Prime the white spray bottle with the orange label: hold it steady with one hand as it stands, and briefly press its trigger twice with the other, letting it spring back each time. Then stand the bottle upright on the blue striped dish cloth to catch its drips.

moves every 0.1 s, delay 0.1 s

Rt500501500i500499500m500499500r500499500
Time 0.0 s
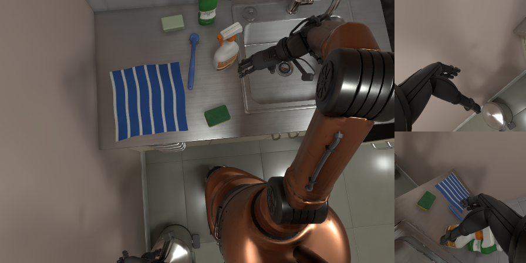C583 R548683320500600501400500490081t513490603i518589604m503590605r489590602e557583275 L462679186500600500599500511081t513510603i518411604m503411605r489410602e547584186

R499499502500501500500t500512501i500488501m500488500r500488500
R498498505499504501500t500511501i500488501
R497497510497507501500t500507500i500494500m500490500r500491500
R496495516496511502500t500502500m500500499
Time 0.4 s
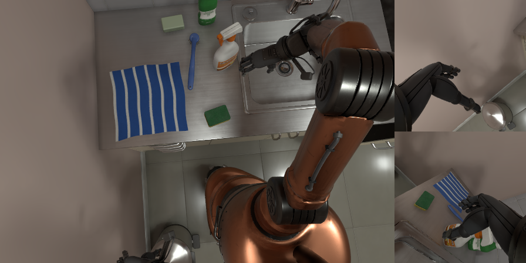C583 R547682321500600500400500493068t513499604i518579605m503580605r489580602e557583275 L462679186500600500599500511081t513510603i518411604m503411605r489410602e547584186

R495493521496514502500t500512501i500494501m500497500
R494493524495516502500t500502500i500498500m500499500
R493493526495517503500
R493492526495518503500
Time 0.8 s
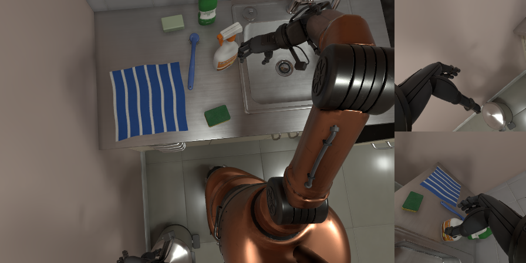C583 R545680331496600493401497515058t513505605i518575606m503577605r490577602e557585278 L462679186500600500599500511081t513510603i518411604m503411605r489410602e547584186

R493492526495518503500
R493492525495517503500
R494492525495517502500
R494492525495517502500
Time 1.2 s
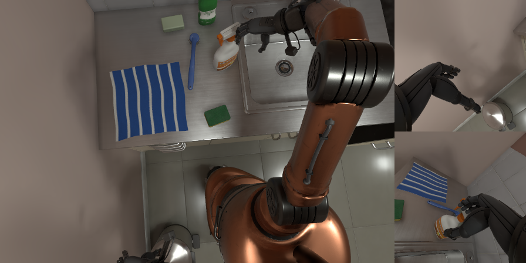C583 R541676341489599487409495541061t513503604i518576605m503577605r490577602e556588281 L462679186500600500599500511081t513510603i518411604m503411605r489410602e547584186

R493492526495518503500
R493492526495518503500
R494493525495517503500
R493493525495517503500
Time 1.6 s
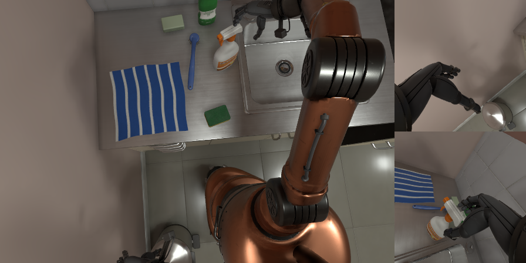C583 R538673351482597483421496561061t513502604i518576605m503577605r490577602e555590283 L462679186500600500599500511081t513510603i518411604m503411605r489410602e547584186

R493493523495516502500
R494493521495515502500
R496494517497512502500
R498497512498508501500
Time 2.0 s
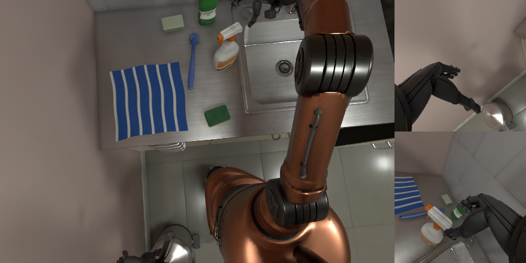C583 R535670362473594481439499580061t513502604i518576605m503577605r490577602e553593286 L462679186500600500599500511081t513510603i518411604m503411605r489410602e547584186

R499498506499505501500
hold
R500499500500500500500
hold
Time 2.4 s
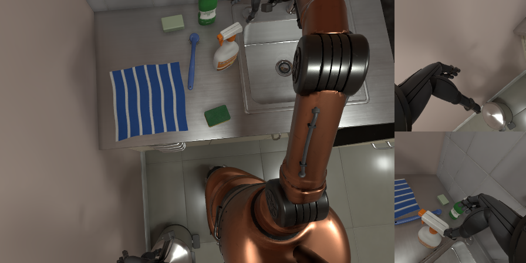C583 R534669365471594481444500583061t513502604i518576605m503577605r490577602e553594287 L462679186500600500599500511081t513510603i518411604m503411605r489410602e547584186

Rt500502500i500499500m500499500
R500502498t500506500i500495500m500495500r500496500
R499505495i500495500
R497510493t500505500i500495500m500495500r500496500
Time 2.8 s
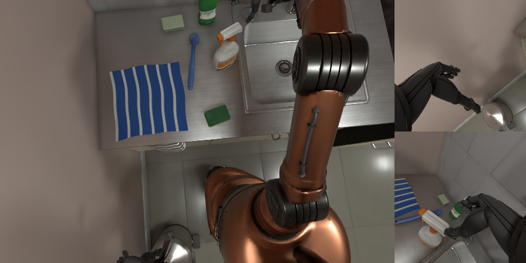C583 R534670364472594481444500583055t513506604i518573605m503574605r490575602e553594287 L462679186500600500599500511081t513510603i518411604m503411605r489410602e547584186

R496516491t500505500i500495500m500495500r500496500
R495520490t500505500i500495500m500495500r500495500e502500500
R494521491t500505500i500495500m500495500r500495500
R495520493t500504500i500495500m500495500r500495500
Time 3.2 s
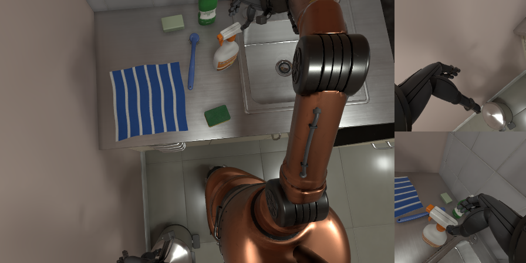C583 R532677360471594481444500583043t513512604i518567605m503568605r490570602e553594287 L462679186500600500599500511081t513510603i518411604m503411605r489410602e547584186

R494518495t500504500i500495500m500495500r500495500
R495514497t500504500i500495500m500495500r500495500
R497510498i500495500m500495500r500495500
R499505499t500504500i500495500m500495500r500495500
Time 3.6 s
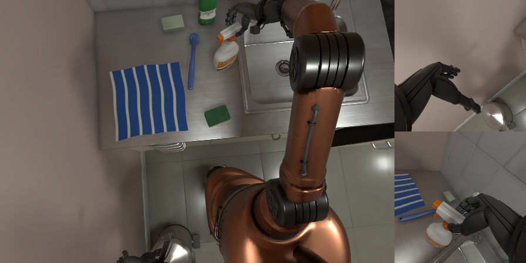C583 R530684359471594481444500583032t513516604i518561605m503562605r490564602e552596288 L462679186500600500599500511081t513510603i518411604m503411605r489410602e547584186

Rt500504500i500495500m500495500r500494500
Rt500504500i500495500m500495500r500494500
Rt500504500i500495500m500495500r500494500
Rt500504500i500501500m500495500r500494500
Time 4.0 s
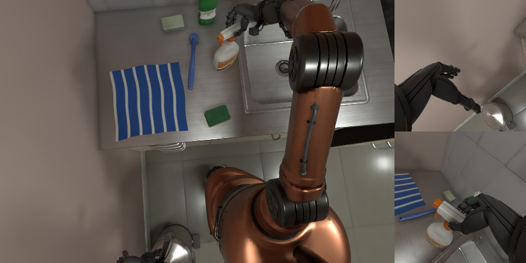C583 R530685359471594481444500583023t513520604i518556606m504556605r490557602e552596289 L462679186500600500599500511081t513510603i518411604m503411605r489410602e547584186

Rt500508498i500495498m500498499r500494500
Rt502525491i499486495m500494497r500496499
R501499499t505538481i499478491m500489495r501493497
Rt505540479i499477490m500488495r501492497
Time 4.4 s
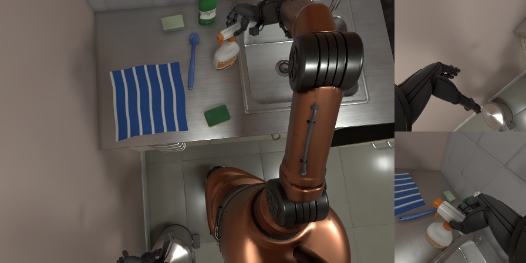C583 R530685359472594481444500583019t513523604i517554605m503554605r489553603e552596289 L462679186500600500599500511081t513510603i518411604m503411605r489410602e547584186

Rt505539478i500475489m501487494
Rt504539478r500494498
Rr500494498
Lt501500500i500499500
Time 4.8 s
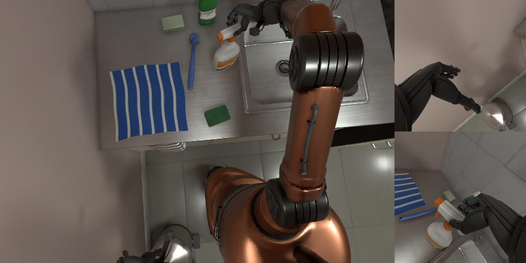C583 R530685358471594481444500583017t514524604i516554605m504553605r489552602e552596289 L462679186500600500599500511081t513510603i518411604m503411605r489410602e547584186

Lt517490502i501494498m500497500r500499500
Lt542465496i502486493m500488497r499493498
Lt549440481i504475483m500473491r498487494
Lt528426465i504476482m500468484r497477487
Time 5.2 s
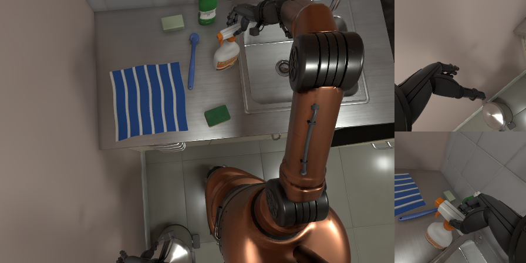C583 R530685358471594481444500583017t514524604i516554605m504553605r489552602e552596289 L462679186500600500599500511081t532500605i519405602m503406605r489408602e547584186

Lt495434463i502485487m500476484r497477484
Lt482459476
Lt485482490i500500499m500495495
Lt494498501i497511510m500506506r499500500
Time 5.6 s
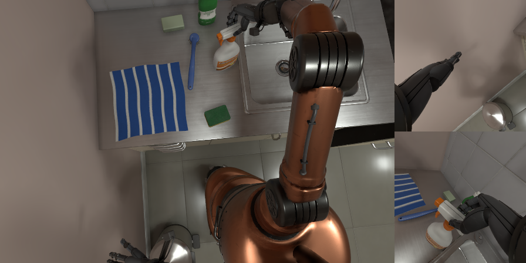C583 R530685358471594481444500583017t514524604i516554605m504553605r489552602e552596289 L462679186500600500599500511027t553417564i522382584m503373587r486381585e547584186

Lt496512508i492535521m500541519r501524515
Rt502539479r501493498 Lt490524511i493562521m500578504r504565511
Lt480534505i496560510m502578470r506580478
Lt474534496i500544499m503547461r505557456
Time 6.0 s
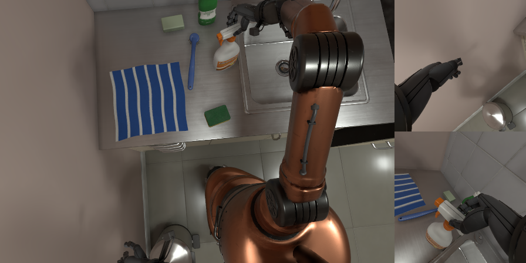C583 R530685358471594481444500583017t514524604i516554605m504553605r489552602e552596289 L462679186500600500599500511000t545426573i515416605m502417605r487410600e547584186

Lt481525494i500520497
Lt488515497i501509498
Lt495506498i500503499m500501495r500500495
R500498500 Li500501500m500500496
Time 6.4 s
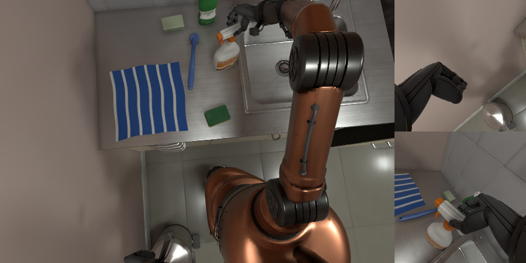C583 R530685358471594481444500583017t514523604i516554605m504553605r489552603e552596289 L462679186500600500599500511000t520461569i514458605m505463566r492467557e547584186

R500494500 L502500502502499498500t499501499i500501500
R500489499500499500500 L504501506503497496500t499501499
R500481499500496500500 L506503511505494494500i500501500
R500474498500492500500 L508505515508493491500
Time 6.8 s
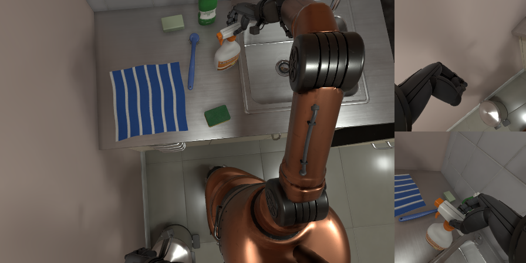C583 R530683358472594480443500582017t514524604i516554605m504553605r489552603e552595288 L463680188504600503599496514000t518463568i514459605m505463563r492466555e547585187

R498469494500489500500 L510505518510491489500
R494470486500487500500 L511506519510490488500
R490477476500486500500t502539478m500488495r501492497 L511507520510490488500
R486485467500486500500 L511507520511490488500
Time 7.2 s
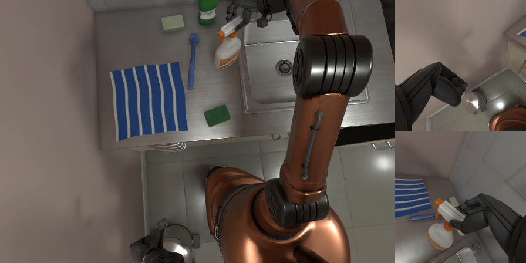C583 R528672354476594476430500571017t513523604i516554605m504553605r489552603e552592285 L468682197518597519594478525000t518463568i515461604m505463563r492466555e547587190

R482491459500486500500 L511507520511490487500
R479495453500487500500 L511507520511491487500
R478497451500487500500 L512507521511490488500
R479497451500487500500 L512507521511490488500
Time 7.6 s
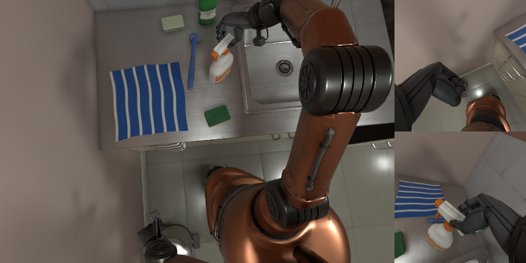C583 R520670336481594472417500556017t513524604i516554605m502553605r489552603e552585277 L473685207531587537584456533000t518463568i515461604m505463563r492466555e543589190

R480497452499487500500 L512507520510490488500
R479497452499487500500 L512507520511490487500
R479497452500487500500 L512507520511491487500e489505500
R479497451500487500500t501539479 L512507521511491488500
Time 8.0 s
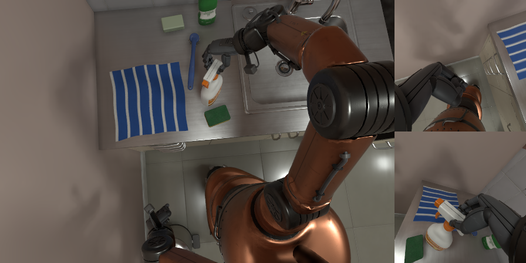C583 R512670315487594469408500539017t513524604i516554605m502553605r489552603e553579268 L478688217539573556569437536000t518463568i515461604m505463563r492466555e539590189

R480497452500487500500 L512507521510490488500
R481499455500487500500 L513507521510490488500
R483504462500487500500 L513508521511490488500
R487510470499487500500 L512508520511490488500
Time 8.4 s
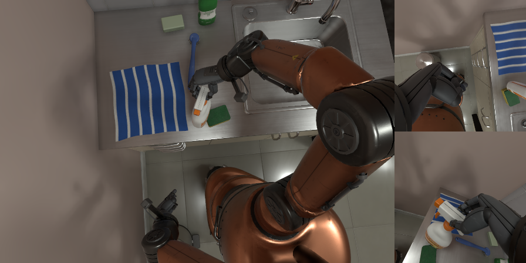C583 R503671295493594467402500521018t512523604i516554605m502553605r489552603e554575260 L483691227541556572551421533000t518463568i515461604m505463563r492466555e534592189

R491517480499489500500 L513508521511490487500
R495521489500491500500 L513508522511490487500
R498522495500494500500 L513508522510490488500
R500519498500497500500 L513508521510490488500e490510502
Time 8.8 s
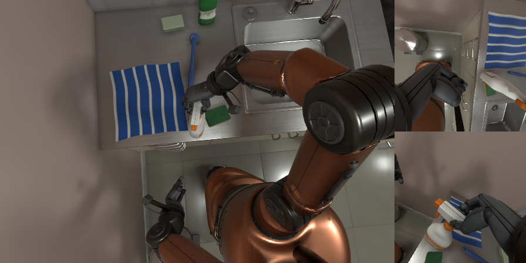C583 R500678288498594466400500507018t512523604i516554605m502553605r489552603e551577265 L488693236539538584533409526000t518463568i515461604m505463563r492466555e528595188

R501513500 L514507521511490488500
R501508500 L514507521511490488500
R501504499 L513506522509492489500
R501502499 L512504524507493491500
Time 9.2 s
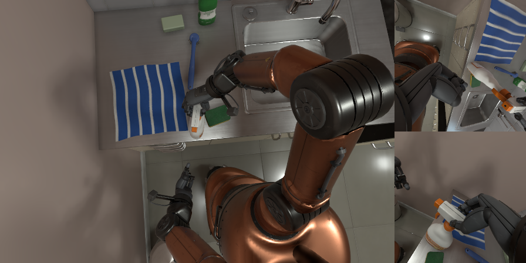C583 R500685288498594465400500504018t512523604i516554605m502553605r489552603e548580270 L494696247529516594511401513000t518463568i515461604m505463563r492466555e523599189

L510502528505495494500
L509499530503497497500e506507512
L508497529e509506513
L506497525e508505511
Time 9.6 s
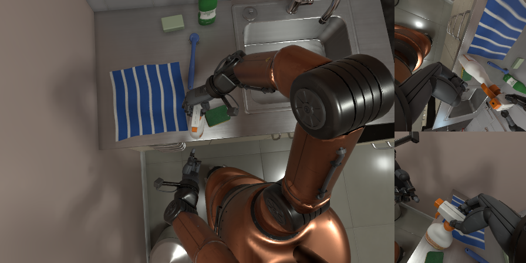C583 R500685288498594466400500504017t512523604i516554605m502553605r489552603e548580270 L497697260524508597502400507000t518463568i515461604m505463563r492466555e523603192

L504498518500500500500e506504507
L502498511e504502504
L501498505
hold
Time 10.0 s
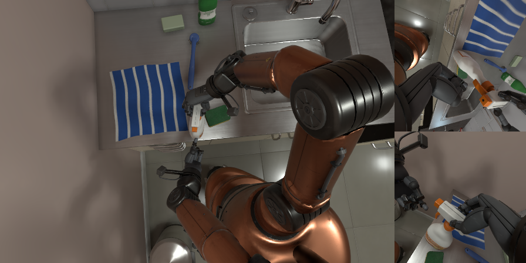C583 R500685288498594466400500504017t512523604i516554605m502553605r489552603e548580270 L499696267524508597503400507000t518463568i515461604m505463563r492466555e526605196

L500500500
L500500500
R500502499
R500503499 L499499504
R500504499 L498499507
L497499510
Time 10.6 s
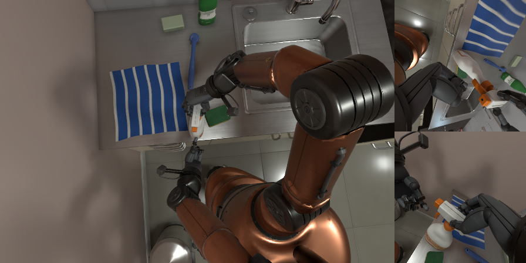C583 R500685288498594466400500504017t512523604i516553605m502553605r489552603e548580270 L499696268524507597503400507000t518463568i515461604m505463563r492466555e526605196

L497499512
L499499513
L501500513
R501504498 L502501512
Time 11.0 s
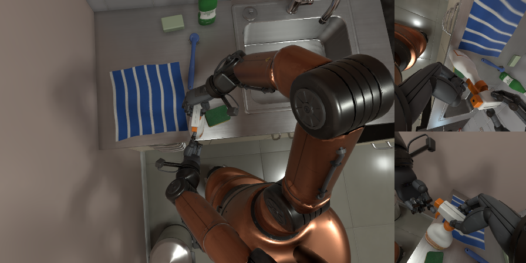C583 R500685288498594466400500504017t512523604i516553605m502553605r489552603e548581270 L498695272524508597503400507000t518463568i515461604m505463563r492466555e526607198

L502500513
R500504497 L502499513
L502499513i500498501
L502498510
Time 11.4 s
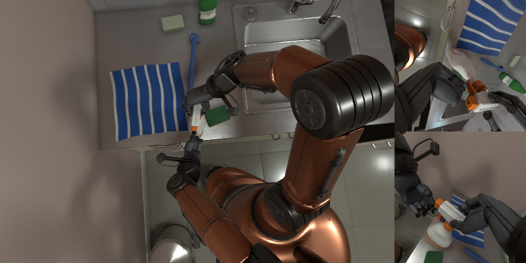C583 R500686288498594466400500504017t512523604i516553605m502553605r489552603e548581270 L498696276524508597503400508000t518463568i515461604m505463563r492466555e527609199

L501497506i500497501
L500497500
L500497493
L499497489e500494496
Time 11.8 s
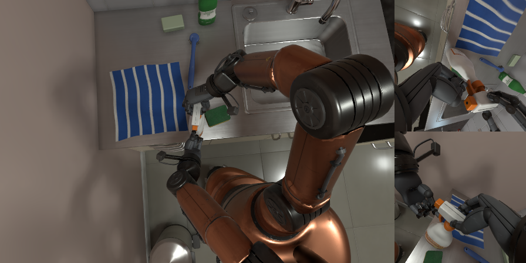C583 R500685289498594466400500505017t511523604i516553605m502553605r489553603e548581270 L498696276524508597503400508000t518463568i515459605m505463563r492466555e527609199

L499497489e500495497
L499498493i499500500
L499500498i500501500
L500501504
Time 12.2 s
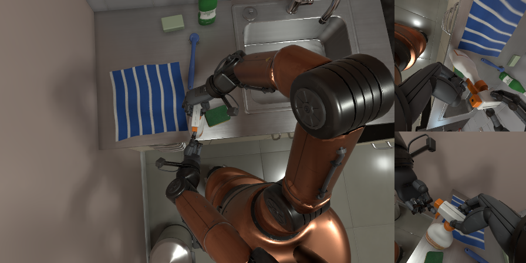C583 R500685288498594466400500504017t511523604i516553605m502553605r489552603e548580270 L498695272524508597503400507000t518463568i514458605m505463563r492466555e526607198

L501501509i500501500
L502500511
L502499513
L502499514
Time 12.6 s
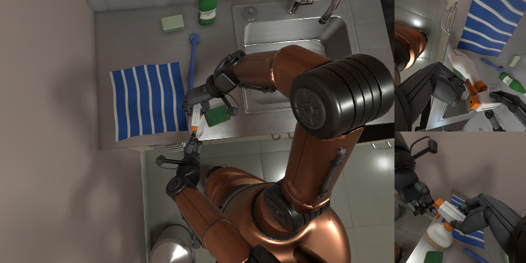C583 R500685289498594466400500504017t511523604i516553605m502553605r489552603e548580270 L498696274524508597503400508000t518463568i514460605m505463563r492466555e526608199

L502499513
hold
L502498505
L501497500
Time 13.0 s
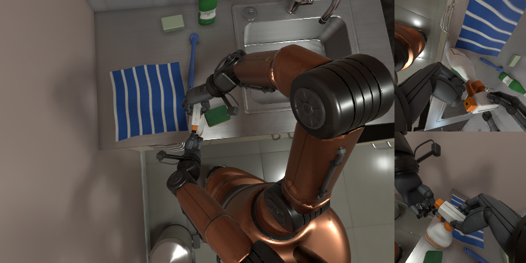C583 R500685289498594466400500504017t511523604i516553605m502553605r489553603e548580270 L498697277524508597503400508000t518463568i515461604m505463563r492466555e527610200

L500496493
L499496488
L499497487i500499500
L499498492e500497498
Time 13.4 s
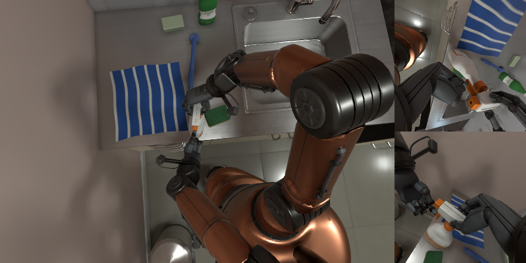C583 R500685289498594466400500504017t511523604i516553605m502553605r489553603e548580270 L498696273524508597503400507000t518463568i514460605m505463563r492466555e526608198

L499500496
Li500499501
hold
L499500499
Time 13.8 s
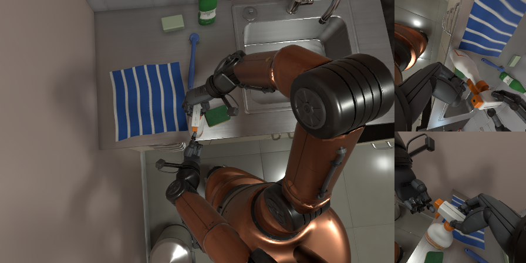C583 R500685288498594466400500504017t511523604i516553605m502553605r489552603e548580270 L498695271524508597503400507000t518463568i515461604m505463563r492466555e526607197

R501503498 L499500495
R501501498 L498500490
R500495498 L497499483
R499488499 L496499475
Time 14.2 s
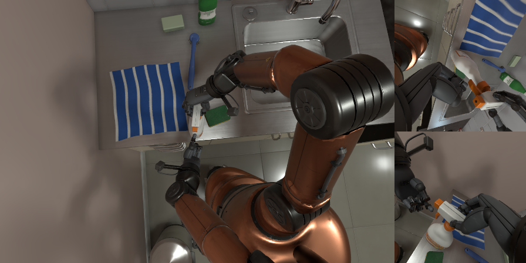C583 R500685288498594466400500504018t511523604i516553605m502553605r489553603e548580270 L498696269524508597503400507000t518463568i515460604m505463563r492466555e525606196

R497479501 L496499468
R494474504 L496499465e494491487
R485477509 L497500466e494493488
R476482515 L497500470e493494488
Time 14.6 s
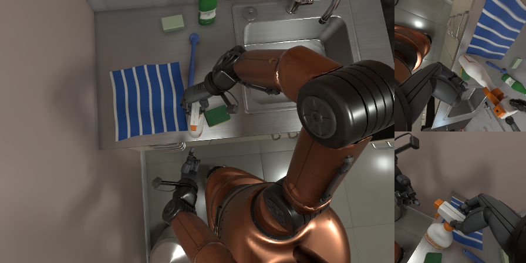C583 R498679288499594465400500504018t511523604i516553605m502553605r489553603e550578266 L496695257524508597503400507000t518463568i515460604m505463563r492466555e523602191

R467489521 L496500478e494495490
R461494524 L498499486e497497494
R458497525e482518522 L500500493
R458497526
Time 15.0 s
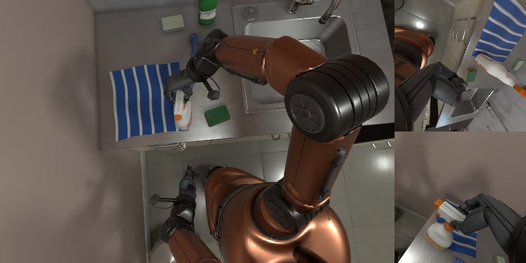C583 R485675297499594465400500504018t511523604i516553605m502553605r489553603e545581270 L495695247524507597502400507000t518463568i515460604m505463563r492466555e521600187

R459497527
R457497526
R458498525
R461500523
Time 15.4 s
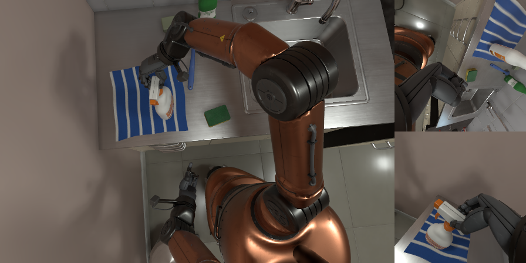C583 R466675308499594465400500504018t511523604i516553605m502553605r489553603e535591279 L495695247524508597502400507000t518463568i515460604m505463563r492466555e520600187

R468505520
R476509516
R485514510
R492516505
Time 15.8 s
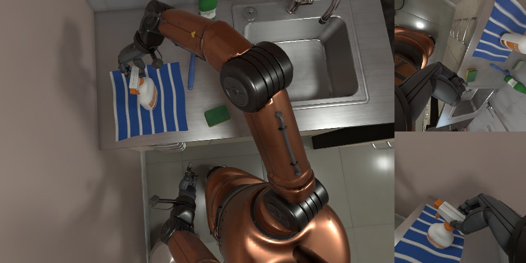C583 R452678316499594465400500504018t511523604i516553605m502553605r489553603e525602285 L495696247524508597502400507000t518463568i515460604m505463563r492466555e520600187

R497514502e498511507
R500510501
R502505500t504539478r501491496
R501502499
